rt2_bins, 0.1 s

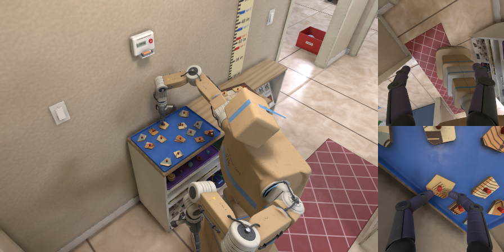R 291 -653 52, -1 1 -100, 37 93 0, 31, tips 0 -24 146, 0 24 147. L 370 163 181, 1 0 -100, 0 -100 0, 126, tips 0 75 146, 0 -74 147. Base. Camera 548 621 1286, -23 -67 -70, -95 31 1

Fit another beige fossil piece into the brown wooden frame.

0 127 127 126 128 128 128 202 128 130 128 128 126 128 128 128 128 128 128 128 0 128 128 128 128 128 128 128 128 128
